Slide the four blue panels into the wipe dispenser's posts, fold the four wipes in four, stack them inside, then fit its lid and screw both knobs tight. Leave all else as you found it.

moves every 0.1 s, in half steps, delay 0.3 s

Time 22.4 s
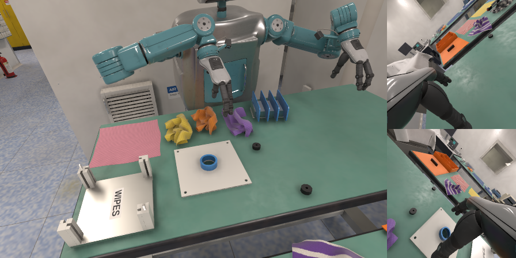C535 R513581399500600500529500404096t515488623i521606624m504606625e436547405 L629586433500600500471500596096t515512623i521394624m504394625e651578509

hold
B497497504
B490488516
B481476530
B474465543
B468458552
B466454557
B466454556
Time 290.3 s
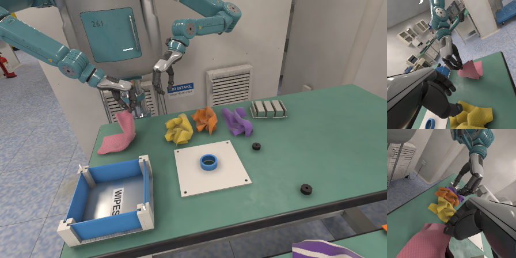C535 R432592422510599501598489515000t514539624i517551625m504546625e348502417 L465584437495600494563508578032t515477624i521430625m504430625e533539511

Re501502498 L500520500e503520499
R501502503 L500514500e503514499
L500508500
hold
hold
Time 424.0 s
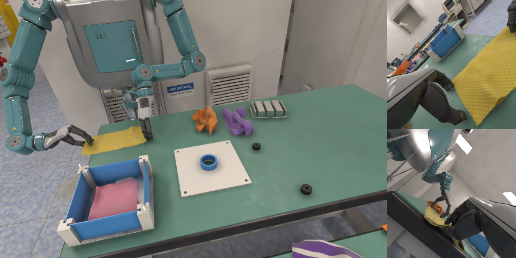C535 R387621412576564512564423510000t515538625i521554626m504551626e318567453 L443622426500600500482500598062t515492624i521414625m504415625e492581500

Rt502519493i498488495m501492496
Rt503524491i498484494m501491496
Rt503523491
hold
Rt502522491i494489495m501491495
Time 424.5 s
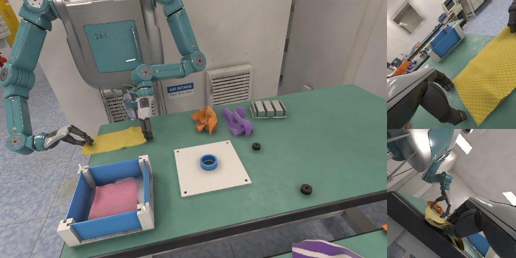C535 R387621412576564512564423510000t514538625i522551626m504549626e318567453 L443622426500600500482500598062t515492624i521414625m504415625e492581500

hold
R500496500 L502498501
R502490501498500503500 L504494500500502500500
R503480502497500508500 L509488501500506500500e519492496
R505472503497500512500 L512480503500508500500
R506464502497500515500 L516474505500510500500
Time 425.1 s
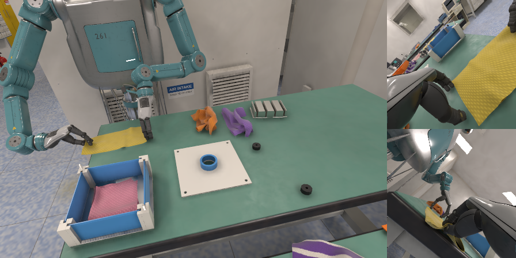C535 R387621412576564512564424510000t514540625i525548625m504549626e318567453 L443622426500600501482500598062t515492624i521414625m504415625e492581501

R508458503498500518500 L520472506500512500500
R511452502497500519500 L521470504499514502500
R511450502496500521500 L522468507497518501500
R509448504498500522500 L522466510497522501500
R511446505496500524500 L522466510497524501500
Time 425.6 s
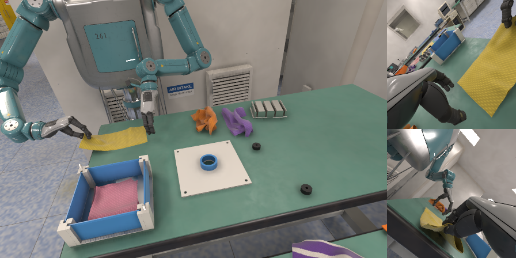C535 R389612413566574510574433512000t514540625i526548625m504549627e308561454 L447616427500600500491500600062t515492624i521414625m504415625e498578500

R512444503496500524500 L522466510497526501500
R511442502496500524500 L523464512497530501500
R511442502497500527500 L525464514497530501500
R512442503497500527500 L523464512497530501500
R512442503496500524500 L523466512499530502500
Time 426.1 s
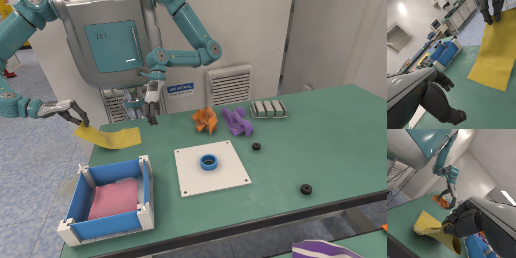C535 R391599413548587507586451514000t514540625i526548625m504550627e299549450 L453607429499600497513503599062t515492624i521414625m504415625e510572502

R511444502496500524500 L524468511499530502500
R511444505496500524500 L524470511497528501500
R511446505498500522500 L523474512497524501500
R511448502499500521500 L520478513499522502500
R509450501498500518500 L520482510499518502500
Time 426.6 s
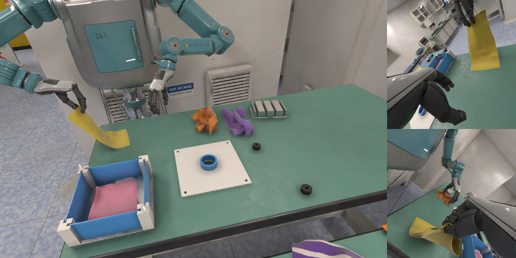C535 R393584414527596503595473515000t514540625i526548625m504550627e297536443 L459598433498600495539505592062t515492624i521414625m504415625e524560504

R508450503498500518500 L520486510499516502500
R508452503499500516500 L520488510499516502500
R508456503499500513500 L518488509497516501500
R508462503497500512500 L515490507497512501500
R506472502498500511500 L510492507499508502500
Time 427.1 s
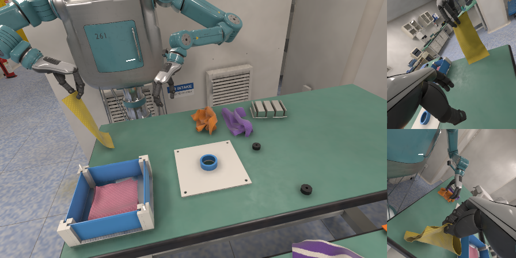C535 R395570415509600501598491515000t515541625i526548625m504550627e301527436 L464593436496600494555507583062t515492624i521414625m504415625e533548507

R504480500 L507494504499506502500
R502490501501500503500
L502500501
R500500500
hold
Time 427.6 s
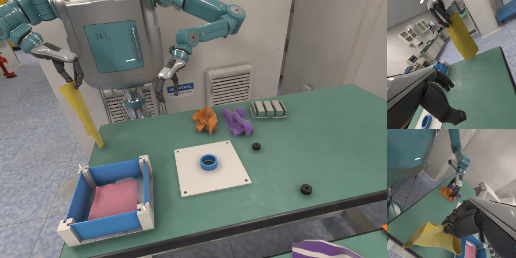C535 R396562415501600500599499515000t515541625i526548625m504550627e305522431 L467590437495600493562509578062t515492624i521414625m504415625e537540509

hold
hold
hold
hold
hold
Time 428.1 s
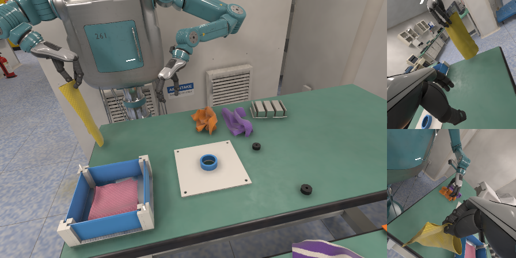C535 R396562415500600500599500515000t515541625i526548625m504550627e305522431 L467590437495600493562509578062t515492624i521414625m504415625e537540510

hold
hold
hold
hold
hold
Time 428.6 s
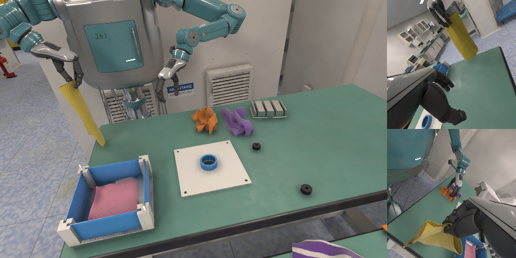C535 R396562415500600500599500515000t515541625i526548625m504550627e305522431 L467590438495600493562509578062t515492624i521414625m504415625e537540510

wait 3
R503502499
R507506500
R513512501500498500500
R518516502
R519516503500498500500
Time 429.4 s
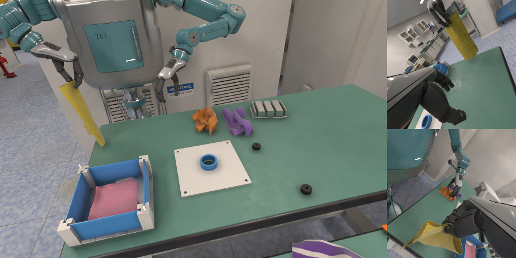C535 R396562415501600500599500515000t515541625i526548625m504550627e305522431 L467590438495600493562509578062t515492624i521414625m504415625e537540510

R521516501
R524516504
R526516505
R527514506
R527512506
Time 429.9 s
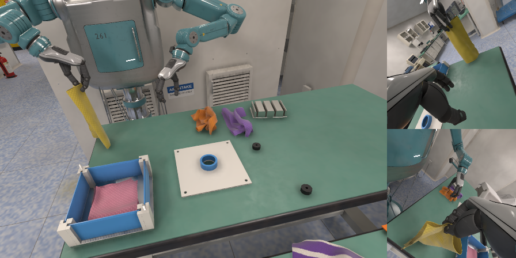C535 R401566415500600500599500517000t515541625i526548625m504550627e309524428 L467590438495600493562509578062t515492624i521414625m504415625e537540510

R530514505
R532516506
R532518506499498497500
R532520506
R532522506499500497500
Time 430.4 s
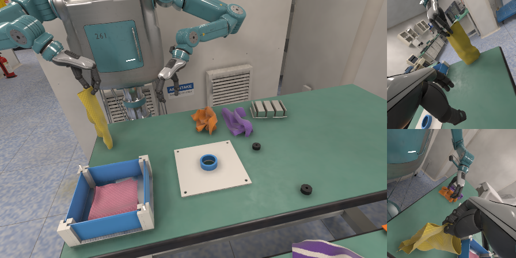C535 R408570417500600500599500517000t514541625i526548625m504550627e315527426 L467590438495600493562509578062t515492624i521414625m504415625e537540510

R533524507500500496500
R533524507
R533524505500500496500
R533524507
R532524506500502496500
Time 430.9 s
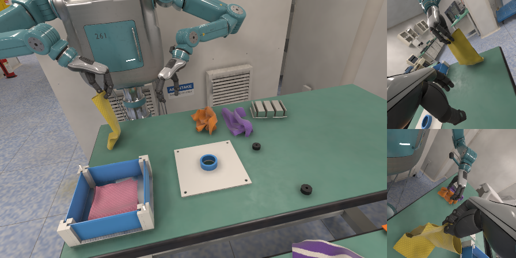C535 R417576418503600500598497518000t514541625i526548625m504550627e322531424 L467590437495600493562509578062t515492624i521414625m504415625e537540510

R532526506e524512496
R532528506499500497500
R530526505499500497500
R529528507500502496500
R529528507500502496500
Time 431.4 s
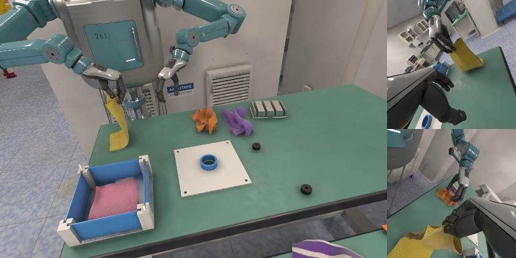C535 R426582420506600501598494517000t514541625i526548625m504550627e329536423 L467590438495600493562509578062t515492624i521414625m504415625e537540510

R528528504
R528526504499500497500
R526526505500502496500
R520520506
R512512503
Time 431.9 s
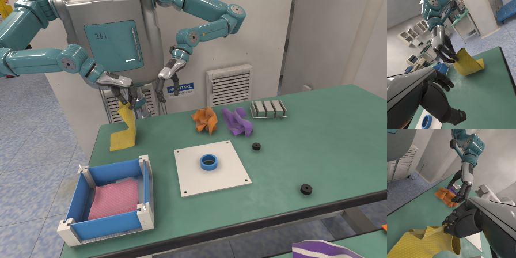C535 R434590422508600501598492516000t514541625i526548625m504550627e335540423 L467590438495600493562509578062t515492624i521414625m504415625e537540510

hold
R503502499
hold
hold
hold
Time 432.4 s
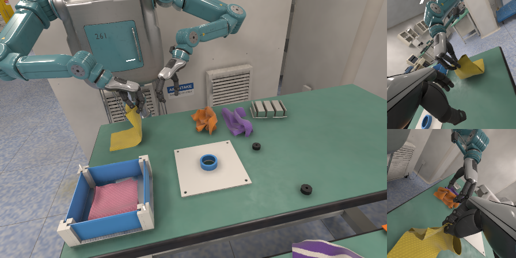C535 R438594423510599501598490515000t514541625i526548625m504550627e339544424 L467590437495600493562509578062t515492624i521414625m504415625e537540510

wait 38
R498506499
R496512500501500498500
R494522498500500496500
R489530498502500494500
R483532496503500492500
R477526495502500489500
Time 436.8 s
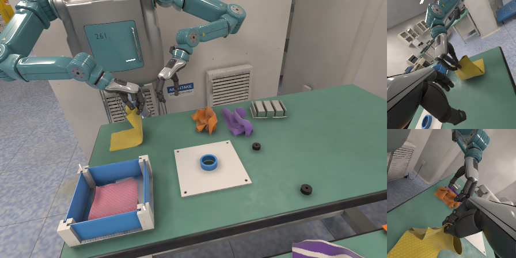C535 R438596422511599502598489515000t514541625i526548625m504550627e339544424 L467590437495600493562509578062t515492624i521414625m504415625e537540510

R468522494501500487500
R464518493501500487500
R460516491503500485500
R462516492504500483500e456508524
R459518493502500482500
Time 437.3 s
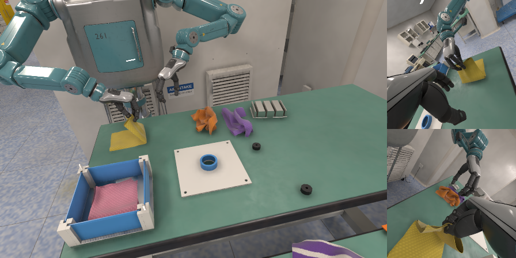C535 R432603421520598503597479515000t514541625i526548625m504550627e332549428 L467590437495600493562509578062t515492624i521414625m504415625e537540510

R461518494502500482500
R461520494503500481500
R462520492503500481500
R464520493502500482500
R467518493502500482500
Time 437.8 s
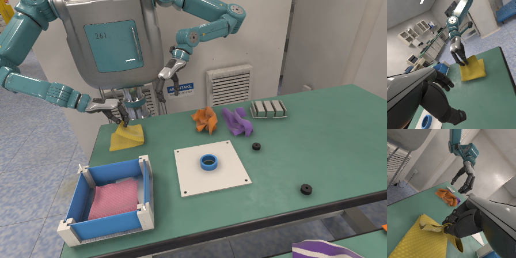C535 R422607419535593505592464514000t514541625i526548625m504550627e321553436 L467590438495600493562509578062t515492624i521414625m504415625e537540510

R474514495501500487500
R483510496501500491500
hold
hold
R500500500
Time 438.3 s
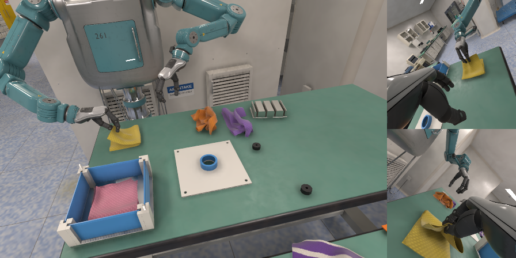C535 R415611418549587507586451513000t514540625i526548625m504550627e315560446 L467590438495600493562509578062t515492624i521414625m504415625e537540510

hold
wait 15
R498504499502500497500
R497510498503500492500
R494516498503500488500
R494518498503498485500
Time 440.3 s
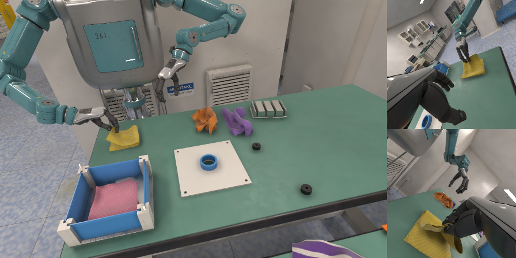C535 R414612418550587507586450513000t514540625i526548625m504550627e315560447 L467590437495600493562509578062t515492624i521414625m504415625e537540510

R492520497501500484500
R492520497503500485500
R493518500501500487500
R494514498502500489500
R496512500500500493500
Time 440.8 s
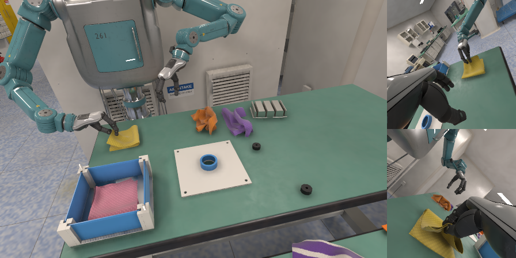C535 R413615417559580509579440512000t514540625i526548625m504550627e318565451 L467590437495600493562509578062t515492624i521414625m504415625e537540510

R496510500500500496500
hold
hold
hold
hold
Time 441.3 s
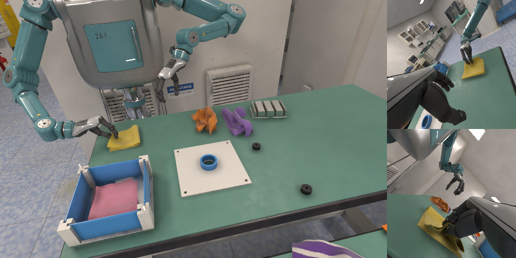C535 R411619417566575510574434512000t514540625i526548625m504550626e321569453 L467590437495600493562509578062t515492624i521414625m504415625e537540510

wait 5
R502502501
R505502503499502497500
R507502504
R506500502500500500500
R504500500
R502500501
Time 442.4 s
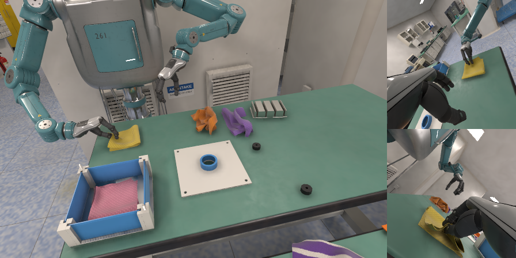C535 R412619417567574510573433511000t514540625i526548625m504550626e321569454 L467590437495600493562509578062t515492624i521414625m504415625e537540510

hold
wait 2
R500498500t502519493i494490496m500492496
Rt502507496i495500499m500502498
R500496500t501492499i498511501m500515501
R500494500t502486500i499517501m500514500
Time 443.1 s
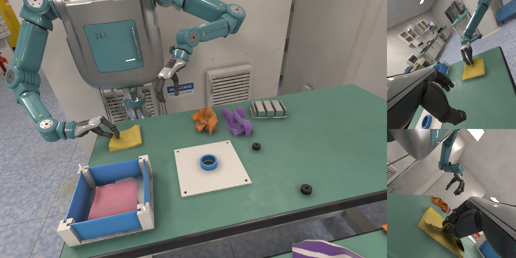C535 R413619418566574510573433511000t514540625i526548625m504550626e321569454 L467590437495600493562509578062t515492624i521414625m504415625e537540510

R498494499t503484500i499519500m500514499
R498496499t501490500i499511499
R497496501t500497500m500504499
R496494500i500499500m500501500
R492496497
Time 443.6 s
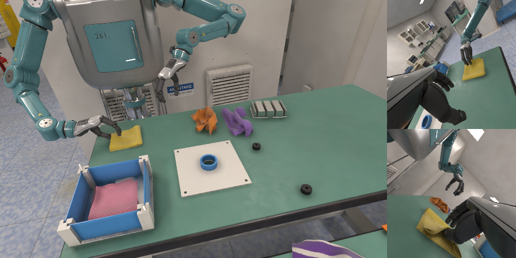C535 R413618418566574510573433511020t515529624i521564626m504564626e321569454 L467590437495600493562509578062t515492624i521414625m504415625e537540510

R489496498
R485494497
R481492497
R476492496
R474492495
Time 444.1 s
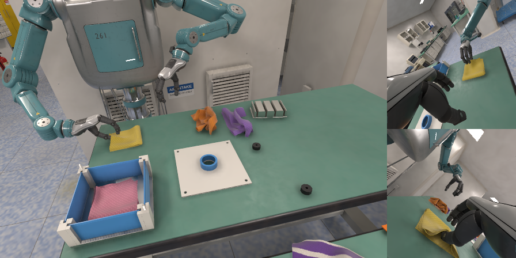C535 R411617417566574510573433511026t515526624i521567626m504567625e319568454 L467590437495600493562509578062t515492624i521414625m504415625e537540510

R470488495
R467484493
R462484492
R462484492
R459486493
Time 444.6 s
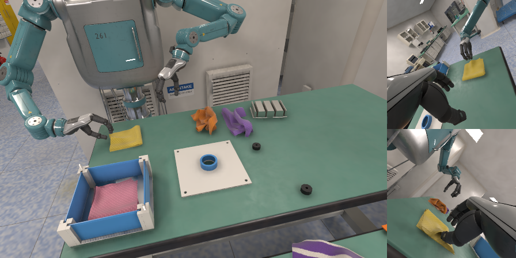C535 R405614416566574510573433511026t515526624i521567626m504567625e315566454 L467590437495600493562509578062t515492624i521414625m504415625e537540510

R462486492
R476492496
hold
R500500500
hold
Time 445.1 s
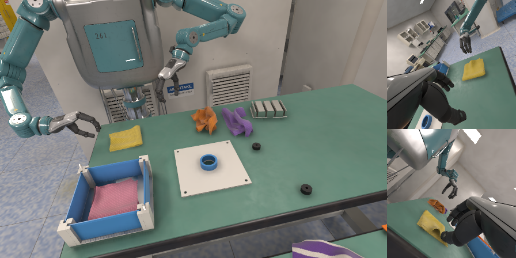C535 R394610414566574510573433511026t515526624i521567626m504567625e308562455 L467590438495600493562509578062t515492624i521414625m504415625e537540510

Rt500498500i500503500m500503500 L498500499
Rt500492500i500509500m500508500 L495504497502496501500
R498500499t500487500i500514500m500513500 L492508495503490499500
R497502498t500483500i500517500m500517500 L485516490503484499500
R494502498499500497500t500485500i500514500m500515500 L477522488503478499500
R494502498m500509500 L472526484504472498500
